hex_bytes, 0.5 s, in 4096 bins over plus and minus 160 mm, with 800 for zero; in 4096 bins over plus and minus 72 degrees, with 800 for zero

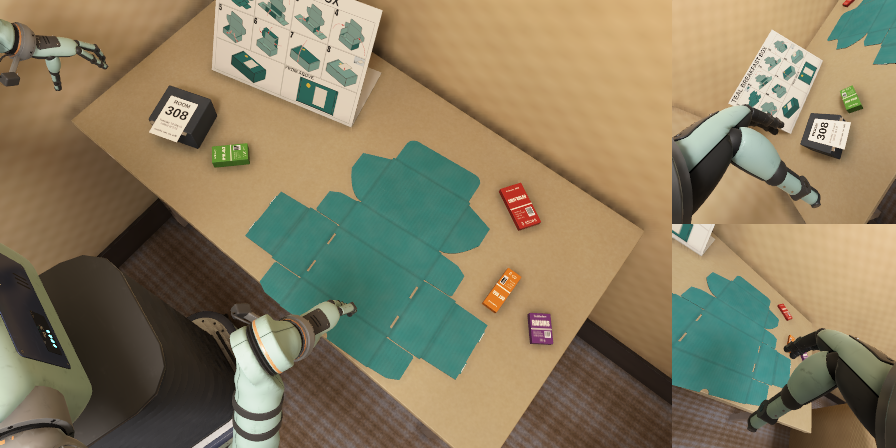R -31 867 159, 0 100 -1, 82 0 57, 81, tips 13 -10 103, 18 89 104, 3 90 105. L -526 849 662, 0 100 -1, -82 0 -57, 81, tips 13 10 103, 18 -89 104, 3 -89 105. Base. Camera 1144, -1 93 37, 100 1 0

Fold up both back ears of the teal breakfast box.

7D77FC80680080080000080080080080080080080080080082A8047EC80080080000080080080080080080080080080096235A8AF
